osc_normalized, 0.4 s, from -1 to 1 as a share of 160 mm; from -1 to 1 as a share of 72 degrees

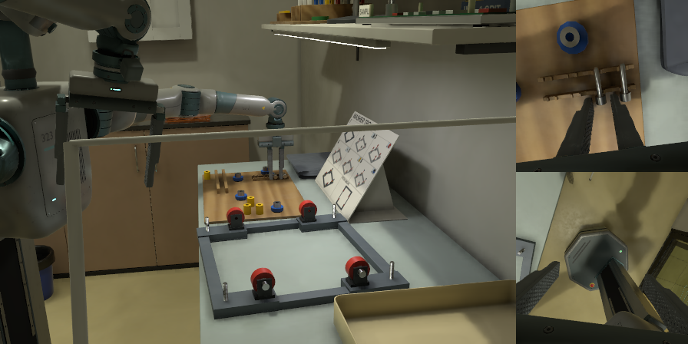R 334 -223 356, -21 0 -98, -85 -50 18, 128. L 478 830 32, -1 0 -100, 96 28 -1, 26. Base. Camera 710 -953 594, -16 94 -29, 99 16 -3

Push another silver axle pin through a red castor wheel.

[0.000, 0.000, 0.000, 0.000, 0.000, 0.000, -1.00, -0.001, -0.005, 0.003, 0.000, -0.004, 0.000, 1.00, 0.000, 0.000, 0.000]
